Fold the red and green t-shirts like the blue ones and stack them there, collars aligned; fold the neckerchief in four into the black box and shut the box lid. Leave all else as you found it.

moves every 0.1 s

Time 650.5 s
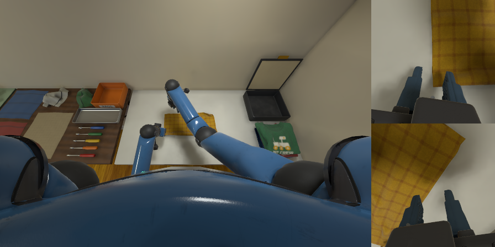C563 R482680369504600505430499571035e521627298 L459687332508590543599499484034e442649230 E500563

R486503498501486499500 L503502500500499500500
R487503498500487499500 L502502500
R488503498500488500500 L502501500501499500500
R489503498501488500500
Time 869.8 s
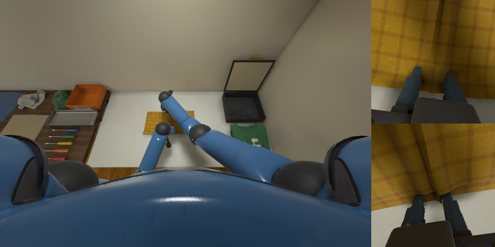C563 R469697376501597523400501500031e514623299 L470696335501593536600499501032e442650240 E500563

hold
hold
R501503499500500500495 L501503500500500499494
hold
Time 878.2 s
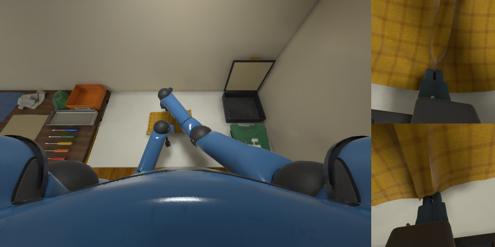C563 R470690376501597522400501500002e515624298 L470689335502593536600498500002e442650240 E500563

R500485500 L500485500
R500486500 L500487500
R500489500 L500490500
R500492500 L500493500
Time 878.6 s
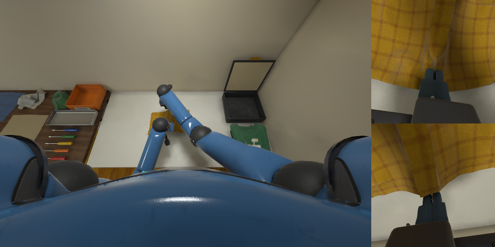C563 R469684376501598522400501500002e516625297 L470683334502593536600498500002e443650241 E500563

R500496500 L500495500
R500498500
hold
hold
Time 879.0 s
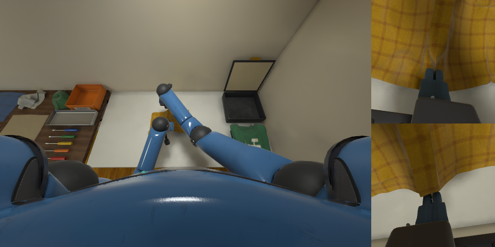C563 R469682376501598522400501500002e515625298 L470682335502593536600498500002e443650242 E500563

hold
hold
hold
R499500500 L499501500
hold
R500500500
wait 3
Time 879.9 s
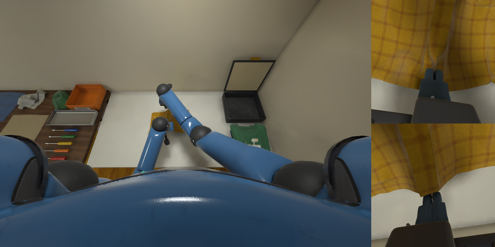C563 R469683376501598522400501500002e515625298 L470682335502593536600498500002e443650241 E500563

R500498500 L500498500
R500493500e500494500 L500493500e500494501
R500487500e500486500 L500487500e500486501
R500481500e500481500 L500481500e500481501
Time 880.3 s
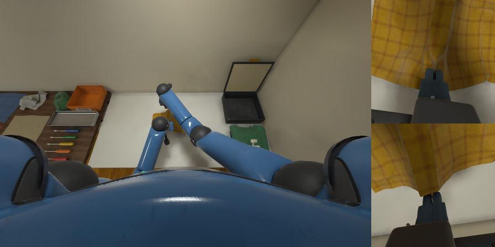C563 R469682376501598522400501500002e515626297 L470682335502593536600498500002e443651241 E500563

R500477499e500480499 L500476499e501480502
R500475499e500480499 L500475499e501480502
R500477500e500480500 L500477500e501480502
R500480500e500480500 L500480500e500480501
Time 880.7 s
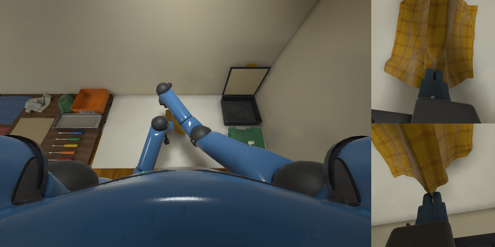C563 R469681376501597522400501500002e515625298 L470680335502593536600498500002e443650242 E500563

R500481500e500480500 L500481500e500480501
R500481500e500480500 L500480500e500480501
R500479500e500480500 L500479500e500480501
R500479500e500480500 L500480500e500480501
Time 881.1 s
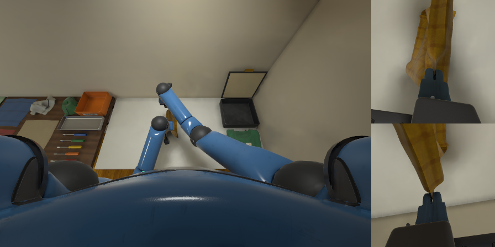C563 R469681376501598522400501500002e515626298 L470680335502593536600498500002e443651242 E500563

R500480500e500480500 L500480499e500480501
R500481500e500481499 L500481499e500480500
R500481500e500481499 L500482500e500480500
R500480500e500481499 L500480500e500480501
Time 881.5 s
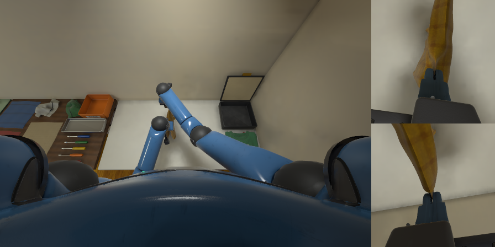C563 R469681376501597522400501500002e515626298 L470681335502593536600498500002e443651242 E500563

R500481500e500481499 L500480500e500480501
R500481500e500481499 L500481500e500480500
R500484500e500481499 L500484500e500480499
R500490500e500484499 L500490499e499483498
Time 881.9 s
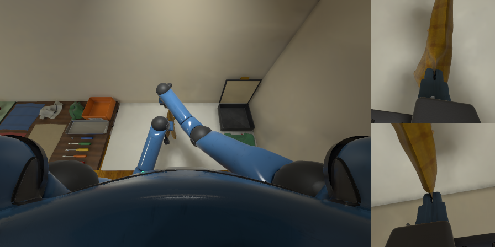C563 R469682376501598522400501500002e515625298 L470681335502593536600498500002e443651242 E500563

hold
hold
R500499500
hold
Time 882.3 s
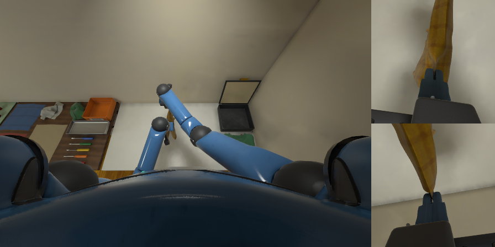C563 R469683376501598522400501500002e515624298 L470682335502593536600498500002e443650241 E500563

hold
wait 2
R503498500501502500500 L501498501500502500500
R506497500501504500500 L501496502500504500500
R510495501500506500500 L501495502500506500500
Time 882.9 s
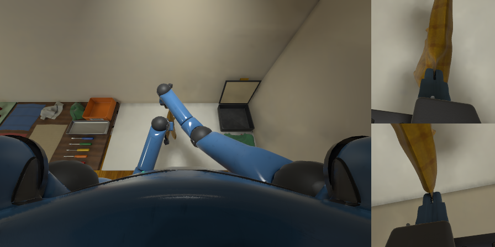C563 R470682376501597523400501503002e516625297 L470682335503593536600498497002e443650242 E500563

R514493502500509500500 L502493504500509500500
R518492502500512499500 L502492505500512500500
R521491502500513499500 L502491506500513500500
R523490501501514500500 L502490507500514500500
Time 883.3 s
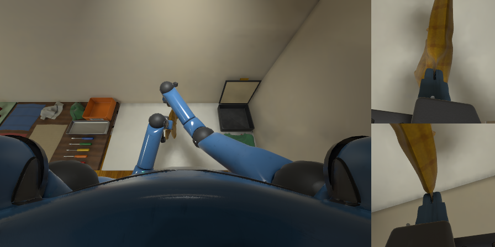C563 R478678377506597522402501520002e519627297 L471678337509593535598498481002e444650244 E500563

R524491501501515500500 L503491507500514500500
R524492501500515499500 L504492507501514500500
R523492502500514499500 L504493507501514500500
R524494501501513500500 L505494509500514500500
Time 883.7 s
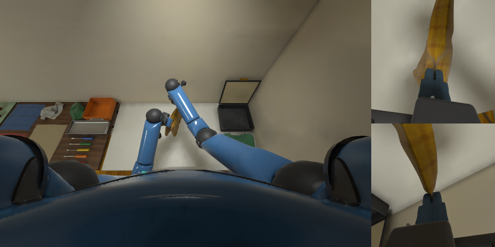C563 R488675377511597522409501541002e522629297 L472675340516593533592498460002e445650249 E500563

R526495501501513499500 L507495510500513500500
R528496501501513499500 L510495510500513500500
R529495501501514499500 L513495511500514500500
R531496500501514499500 L516496513500514501500
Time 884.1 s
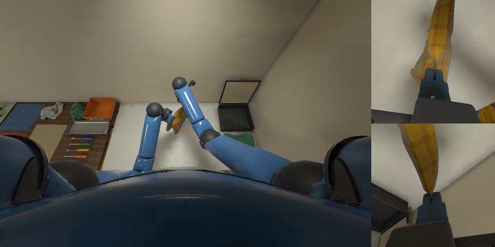C563 R501673378516597521419501559002e527631296 L476673345523593529581498442002e447650257 E500563

R532496500501514499500 L517496513500514501500
R532496500501514499500 L518496514499514500500
R531497500501514498500 L519496514499514500500
R531497500501514498500 L519496514500513500500
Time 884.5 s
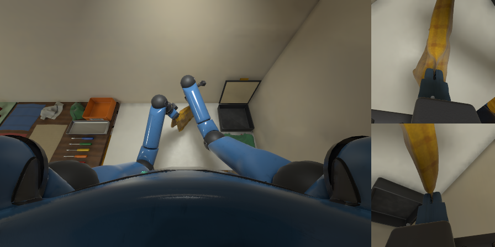C563 R515671378522596518434501575002e532633295 L484671352527594522567498425002e450648267 E500563

R530497500501513499500 L518497514501513500500
R528497500501513499500 L517497514501513500500
R527497499501513498500 L518497514500512500500
R527498499501512498500 L518497514500512500500
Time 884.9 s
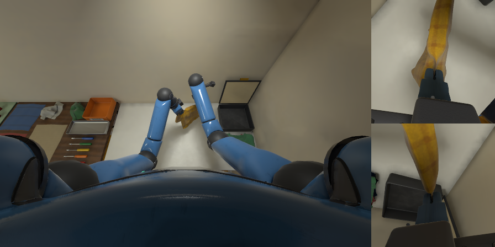C563 R527670378527595515450500587002e536634296 L492670358531594517551499414002e453644277 E500563

R527499499501512498500 L518497515500513499500
R526498499500513498500 L519498516501512499500
R525498499500512499500 L520498516501512500500
R525498499501511499500 L520498514500512500500
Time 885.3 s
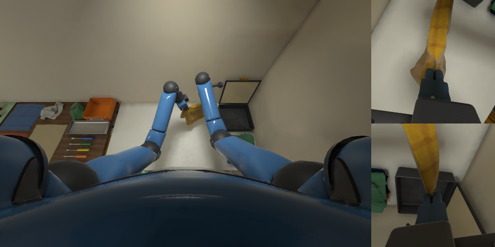C563 R539669378531595510467500594002e540634296 L501670365534593511533499406002e458640286 E500563

R525499499501511498500 L520497513500511500500
R524499499500510498500 L520498512501509500500
R524498498500509499500 L520499510501508500500
R525499498500508499500 L522499508500508500500
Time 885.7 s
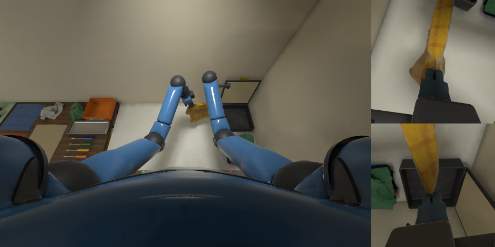C563 R550669377534594506482500598002e543634297 L510669370535593506519499402002e462634294 E500563

R526499497500508498500 L524498508500508500500
R527499497500508498500 L525498507501508500500
R527499497501507498500 L526499507501507500500
R525500496501506498500 L525499506500506500500
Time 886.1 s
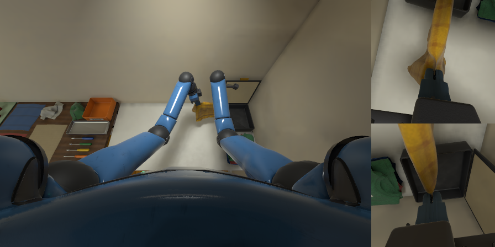C563 R562669376537593502493500600002e547634298 L521669374536593502507500400002e468628300 E500563

R522500496500506499500 L522498504500505499500
R516499497500504499500 L516499503500504499500
R510499498500503499500 L510499502500503500500
R505499498 L504499501
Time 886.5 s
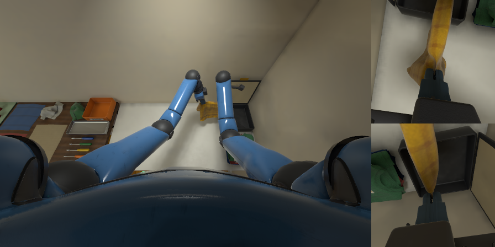C563 R569669375538592500500500600002e550634298 L529669376536593499501499400002e473623304 E500563

hold
hold
R500500500
hold
hold
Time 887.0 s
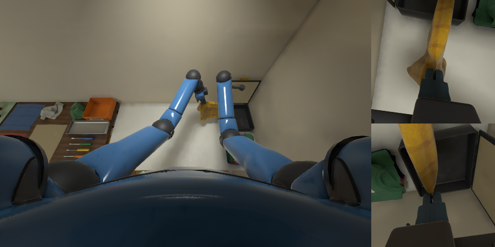C563 R570669375538592500501500600002e550634298 L529669376536593499500499400002e473623304 E500563

hold
hold
B500496500
B500487500
B500476500
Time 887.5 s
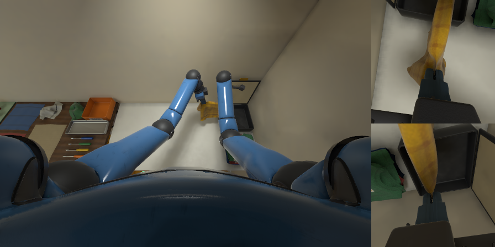C563 R570669375539592500501500600002e552634298 L530669376536593499500499400002e475623304 E500563

B500466500
B500457500
B500451500
B500448500
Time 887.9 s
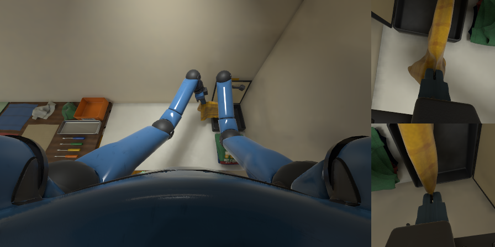C563 R570669375539592500501500600002e550634298 L529669376536593499500499400002e473623304 E500563

B500449500
B500452500
B500457500
B500465500
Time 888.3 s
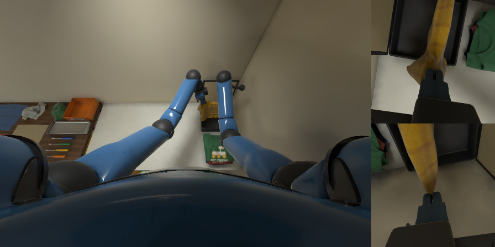C563 R569669375538592500501500600002e549634298 L529669376536593499500499400002e472623304 E500563

B500474500
B500485500
hold
hold
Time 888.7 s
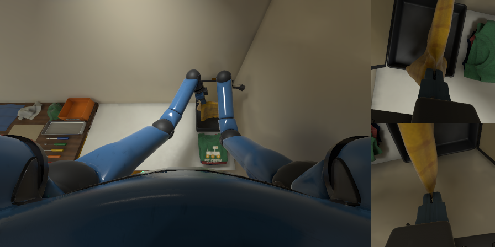C563 R569669375538593500501500600002e548634298 L528669376535594499500499400002e471623304 E500563

hold
hold
hold
hold
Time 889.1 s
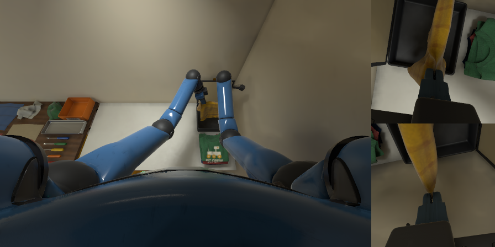C563 R570669375539592500501500600002e551634298 L529669376536593499500499400002e474623304 E500563

hold
hold
hold
hold
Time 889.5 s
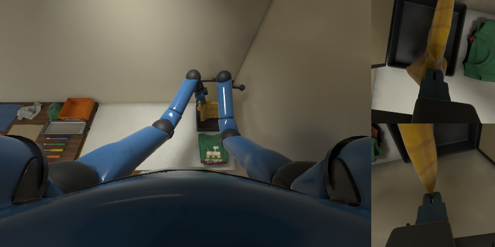C563 R570669375538592500501500600002e550634298 L529669376536593499500499400002e473623304 E500563

hold
hold
hold
R501499495 L501499495
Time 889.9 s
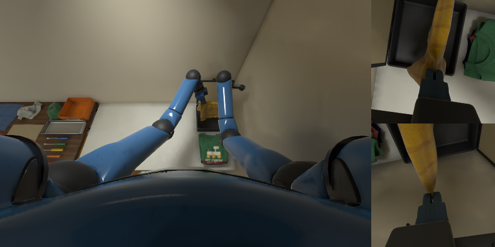C563 R570669375538592500501500600002e550634298 L529669376536593499500499400002e473623304 E500563

R501498489501500500500 L501498489501500500500
R502496482502500499500 L501497481502500500500
R502495476502500499500 L502495474502500500500
R502495472502500499500 L503495470503500500500
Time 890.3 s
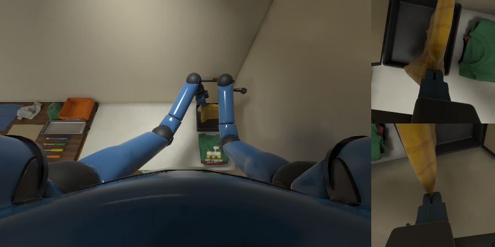C563 R571668368539592502500498600002e551639290 L530668368536593502501502400002e472629297 E500563

R503495470503500499500 L504495469503500500500
R504497471503500499500 L504497471502500500500
R503498473502501499500 L503498473502501500500
R502499476502501499500 L503499475502501500500
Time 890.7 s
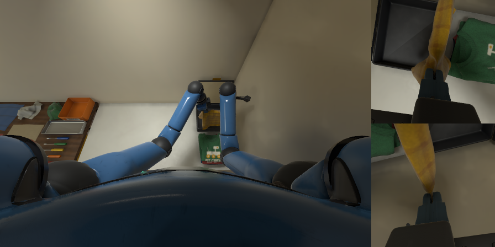C563 R572666355540591506500493600002e551644279 L531666356536593506501506400002e470636287 E500563

R502500478502500500500 L502500476502500500500
R502501477502500500500 L502501477502500500500
R502501476502500500500 L502500476502500500500
R502500476502500500500 L502500476502500500500
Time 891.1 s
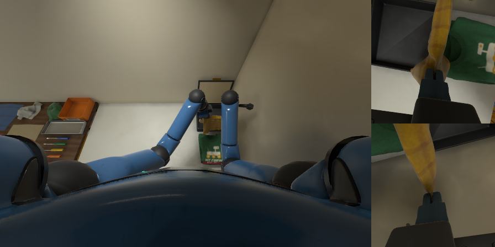C563 R573666345540591510500489599002e552648267 L532666345536593509501510400002e468641279 E500563

R502500476502500500500 L503501476502500500500
R502501478502500500500 L502501478502500500500
R502501480502501500500 L502501480502500500500
R501501483 L502501483502500500500
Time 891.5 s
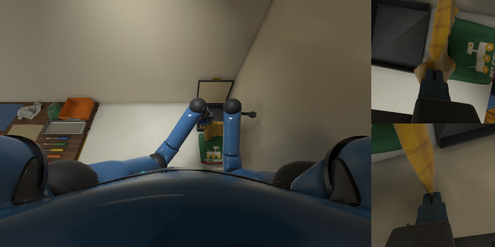C563 R574667335540591513500486599002e552650257 L533667335536592513501513401002e465644271 E500563

R501501486501500500500 L502500486
R501501490 L501500490501501500500
R501500494501500500500 L500500494
R500500497
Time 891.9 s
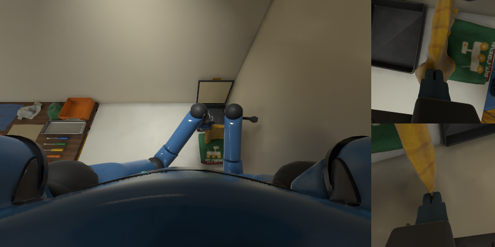C563 R574667331540591514500485599002e552650251 L534667330536592514500515401002e464645268 E500563

L500500499
R500500500 L500500500
hold
hold
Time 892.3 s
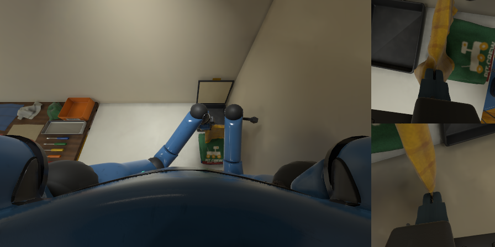C563 R574667330540591514500485599002e552650251 L534667330536592514500515401002e464645268 E500563

hold
hold
hold
hold
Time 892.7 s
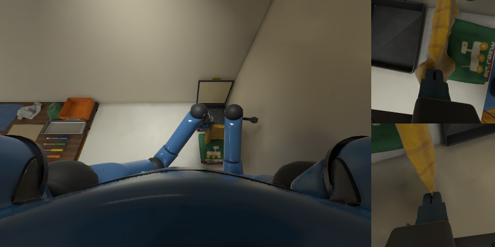C563 R574667330540591514500485599002e552650251 L534667330536592514500515401002e464645268 E500563

hold
hold
hold
hold
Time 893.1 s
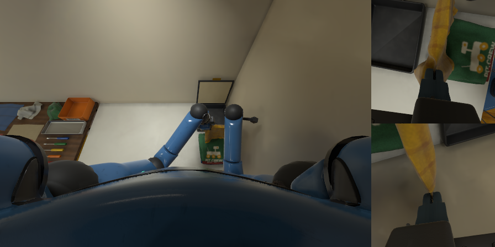C563 R574667330540591514500485599002e552650251 L534667330536592514500515401002e464645268 E500563

R500503501 L500503500
R501507502500500499500 L501507501
R502511503 L502511503
R503514504500500499500 L503514504
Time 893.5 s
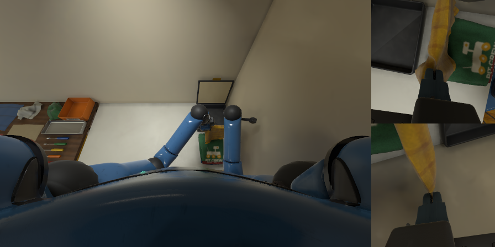C563 R575671331541590514500485599002e552650250 L534671331536592514500515401002e464646267 E500563

R503515504 L502515505
R502514504501500499500 L502514505
R501512504 L501512504
R501511503 L501511503
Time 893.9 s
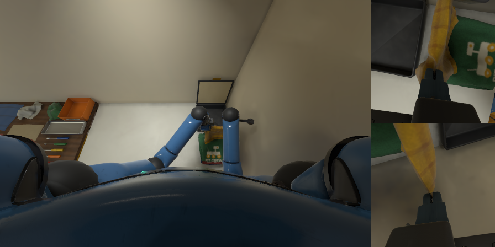C563 R576677333542590514500484599002e552650249 L535677333536592514500515401002e463646267 E500563

R500510503 L501510503
R500509504 L500509503
R500509505 L500509505
R501510506 L500510506
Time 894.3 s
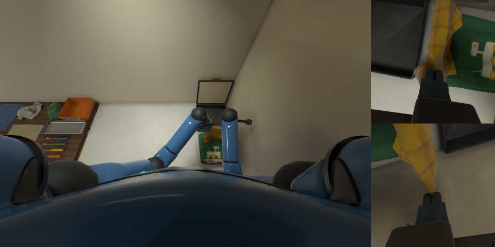C563 R576681335542590514500484599002e552650250 L535681335536592514500515401002e463646268 E500563

R501510509 L501510509
R500510512 L500510512
R500511516 L500510515501500500500
R500511518501500500500 L500511518
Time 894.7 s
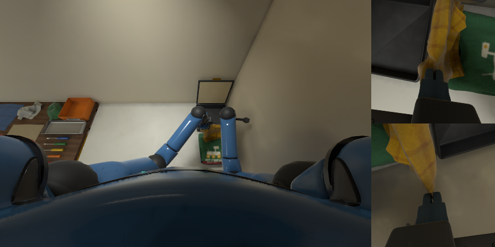C563 R576686341542590514500484599002e552650254 L536686341536592514500515401002e464645271 E500563

R500510518 L500511519501499500500
R500510518502500500500 L500510518502500500500
R500509518 L500509517502500500500
R500509517 L500509516
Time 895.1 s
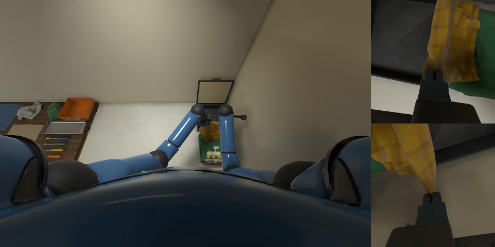C563 R576691349542589516500482598002e552649260 L536691349536592516501517401002e466643275 E500563

R500509517501500500500 L500509517501500500500
R500510517502500500500 L500510517502500500500
R500510517 L500510517
R500509515501500500500 L500509516
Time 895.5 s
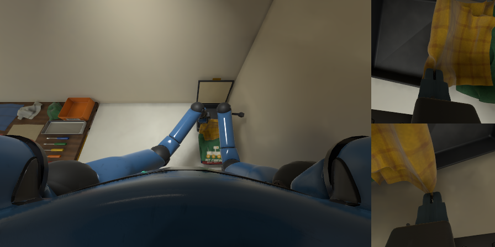C563 R576696357542589517500481598002e552648266 L536695356536592518501518402002e468640280 E500563

R500507514 L500507514501500500500
R500506512502500501500 L500506512
R500504509 L500504509501500500500
R500503505 L500503505501500500500
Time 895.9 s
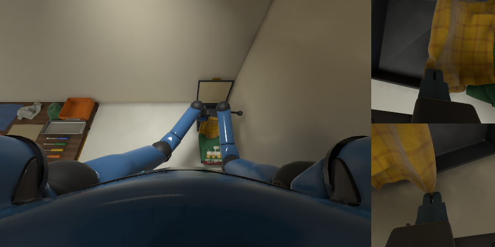C563 R576698362541589519500479598002e552647270 L536698361536591518501519402002e470638284 E500563

hold
hold
hold
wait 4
R500499500 L500499500
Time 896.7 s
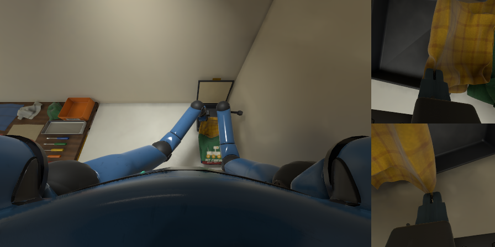C563 R576698362541589519500479598002e552647271 L536698362536591519501520402002e470638284 E500563

Re500504501 Le500504499
Re500507501 Le499508499
Re500510501 Le499511499
Re500511501 L500499500e500512499
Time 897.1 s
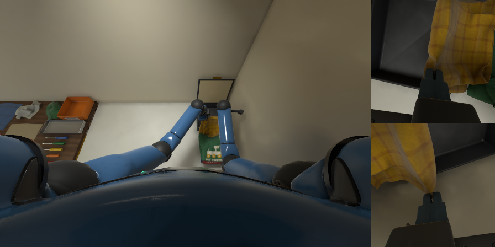C563 R576695362541589519500479598002e552646271 L536695362536591519501520402002e470637284 E500563

R500499500e500513501 Le500514500
Re500515502 L500499500e500515500
Re500516502 Le500517500
Re500517503 Le500518501
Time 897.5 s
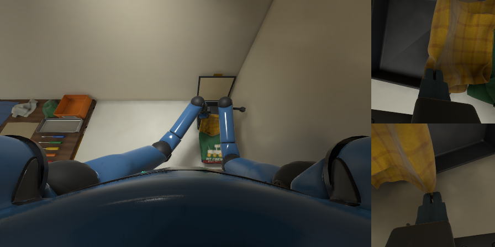C563 R576688362541589519500479598002e552646272 L536688362536591519501520402002e470637284 E500563

Re500518503 Le501519501
Re500519504 Le501519502
Re500519505 Le501519502
Re500519505 Le502519502
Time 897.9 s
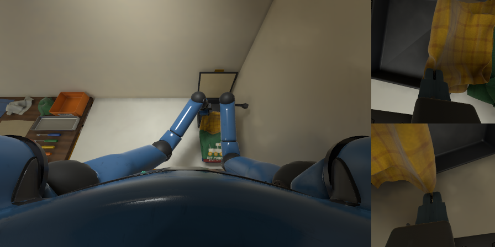C563 R576679362541589519500479598002e552645273 L536679362536591519501520402002e470636285 E500563

Re500519506 Le502519503
Re500519506 Le502519503
Re500518507 Le502518503
Re500518507 Le502517504
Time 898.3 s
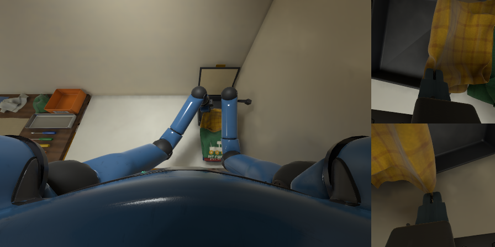C563 R576669362541589519500479598002e552644276 L536669362536591519501520402002e471635286 E500563

Re500518507 L500500500e503517504
Re500516507 Le503515504
Re500513506 Le502513503
Re500511505 Le502511503
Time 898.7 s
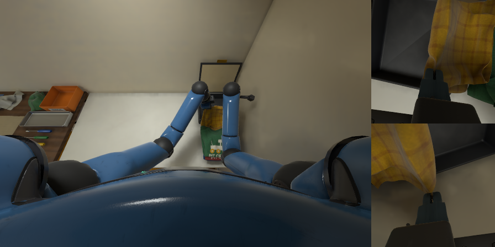C563 R576662362541589519500479598002e552644278 L536662362536591519501520402002e472634288 E500563

Re500509504 Le502509502
Re500507504 L500500500e501507502
R500501499 Le501505501
hold
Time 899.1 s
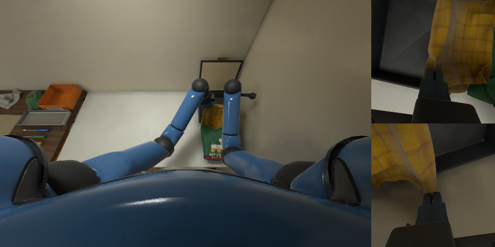C563 R576658362541589519500479598002e552643280 L536658362536591519501520402002e473634289 E500563

hold
R500500500
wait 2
R501502502 L500503502
R501504505 L501505505501500500500
